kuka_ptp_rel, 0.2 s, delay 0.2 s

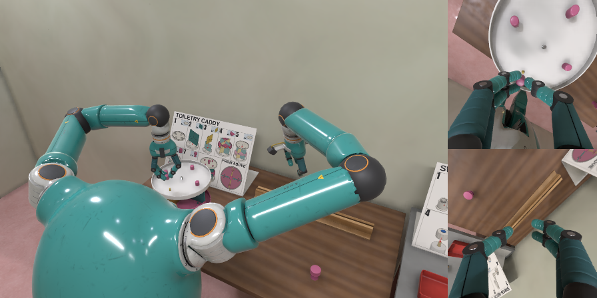R joints 122 90 -99 114 97 -76 11, 471 -326 1100, 33 -6 -94, 77 60 22, 30, tips 0 -24 146, 12 23 147, -12 23 147. L joints 91 53 -60 120 -82 99 24, 367 102 1028, 2 1 -100, 45 -89 0, 4, tips 0 11 145, 12 -10 146, -12 -10 146. Torso joints 477. Base. Camera -431 -471 1753, 77 34 -55, 39 -92 -3

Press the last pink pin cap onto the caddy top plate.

R: PTP_REL {A1 -0.22, A2 -0.03, A3 -0.12, A4 -0.05, A5 -0.03, A6 0.18, A7 -0.09}
L: PTP_REL {A1 -0.12, A2 -0.23, A3 -0.35, A4 -0.08, A5 -0.21, A6 -0.24, A7 0.06}
L: GRIP(0.0)
